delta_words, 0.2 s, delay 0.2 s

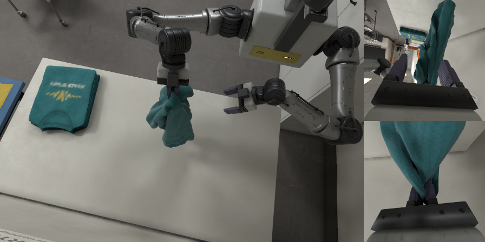R -6 667 325, -2 82 -57, 100 0 -4, 10. L 209 805 372, -82 58 3, -4 0 -100, 71. Base. Camera 1138, 3 94 34, 100 -3 0

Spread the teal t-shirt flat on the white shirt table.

R right 0 tipaway 0 close 4 L right 0 tipaway 0 close 1
